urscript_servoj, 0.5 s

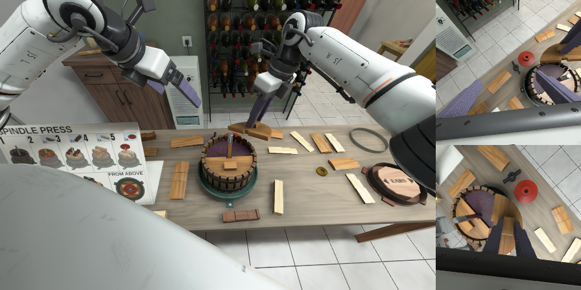R joints 90 -11 -76 38 -90 93 -18, 547 91 220, -7 20 -98, 91 -38 -15, 26. L joints 65 73 -37 130 -102 94 45, 453 309 315, 54 -5 -84, -9 -100 0, 128. Torso joints 380. Base. Camera 140 33 565, 58 27 -76, 43 -91 0
servoj([1.5755, -0.1843, -1.3219, 0.6581, -1.5762, 1.6273, -0.3175]) # right
rq_move(204) # right
servoj([1.1265, 1.2752, -0.6490, 2.2666, -1.7803, 1.6348, 0.7791]) # left
rq_move(0) # left
set_torso([0.380])
set_base([0.000, 0.000, 0.0000])

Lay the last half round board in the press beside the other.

servoj([1.5425, -0.2223, -1.2734, 0.6431, -1.5266, 1.5829, -0.6514]) # right
rq_move(254) # right
servoj([1.1275, 1.2737, -0.6493, 2.2671, -1.7807, 1.6363, 0.7802]) # left
